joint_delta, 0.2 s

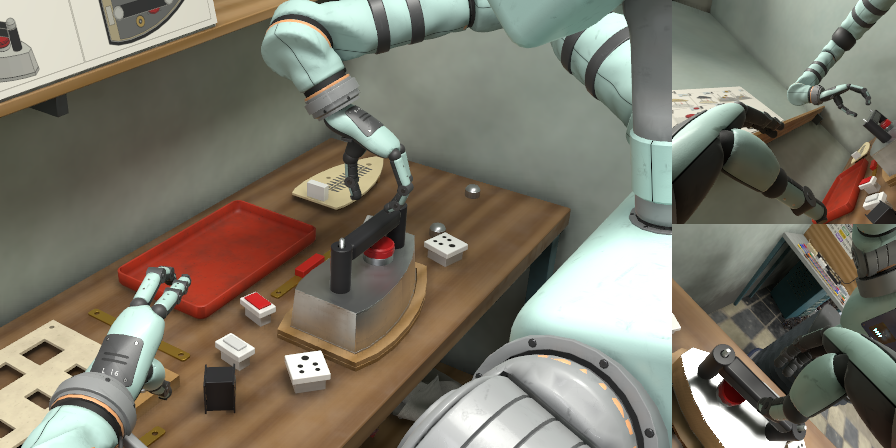R joints 111 61 -96 90 -96 133 -4, 460 -214 157, 0 -1 -100, -100 -8 0, 36, tips 12 15 104, 20 64 105, 5 63 105. L joints 29 79 -32 126 12 23 49, 447 138 165, 34 -78 -53, -22 48 -85, 81, tips 13 10 103, 18 -89 104, 3 -90 105. Torso joints 173. Base. Camera -43 596 650, 50 -72 -49, -82 -58 3

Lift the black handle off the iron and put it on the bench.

R469495525503519465552499t500499500i500500500m500500500 L499500501500500500499500i500500500 B500500500
